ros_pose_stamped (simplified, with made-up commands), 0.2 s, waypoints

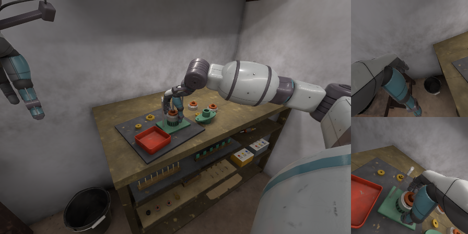R 624 -557 75, 2 -1 -100, 96 -28 2, 77, tips 21 9 153, 33 106 155, 9 106 154. L 721 -109 282, 0 0 -100, -100 0 0, 119, tips 22 14 152, 30 -130 154, 6 -130 154. Camera 233 -71 450, 52 -67 -53, -79 -61 0
right_pose: {position: {x: 0.6241, y: -0.5569, z: 0.0746}, orientation: {x: 0.799, y: 0.601, z: 0.006, w: 0.008}}
right_gripper: {position: 0.0770}
right_thumb: {thumb_x: 0.0210, thumb_y: 0.0090, thumb_z: 0.1530}
right_index: {index_x: 0.0331, index_y: 0.1064, index_z: 0.1550}
right_middle: {middle_x: 0.0091, middle_y: 0.1063, middle_z: 0.1544}
left_pose: {position: {x: 0.7214, y: -0.1095, z: 0.2824}, orientation: {x: -0.707, y: 0.707, z: 0.000, w: 0.000}}
left_gripper: {position: 0.1190}
left_thumb: {thumb_x: 0.0215, thumb_y: 0.0136, thumb_z: 0.1519}
left_index: {index_x: 0.0299, index_y: -0.1297, index_z: 0.1536}
left_middle: {middle_x: 0.0058, middle_y: -0.1302, middle_z: 0.1545}

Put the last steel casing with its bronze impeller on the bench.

right_pose: {position: {x: 0.6242, y: -0.5568, z: 0.0753}, orientation: {x: 0.799, y: 0.601, z: 0.006, w: 0.008}}
right_gripper: {position: 0.0749}
right_thumb: {thumb_x: 0.0211, thumb_y: 0.0120, thumb_z: 0.1530}
right_index: {index_x: 0.0331, index_y: 0.1066, index_z: 0.1550}
right_middle: {middle_x: 0.0091, middle_y: 0.1043, middle_z: 0.1544}
left_pose: {position: {x: 0.7214, y: -0.1094, z: 0.2825}, orientation: {x: -0.707, y: 0.707, z: 0.000, w: 0.000}}
